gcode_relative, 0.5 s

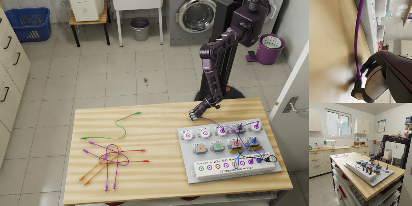R 161 -651 1, -65 -27 -71, 38 -93 0, 9, tips 14 24 90, 15 54 91, 5 37 62, -8 34 56, -18 33 50. Base. Camera 765 -1467 1427, -46 40 -79, 68 73 -3

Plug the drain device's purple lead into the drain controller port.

G91 G1 X1.7 Y2.3 Z0.9 A0.0 B0.0 C0.0 S1.3
M100 (thumb) 0.2 5.4 0.0
M100 (index) 1.6 -8.0 0.4
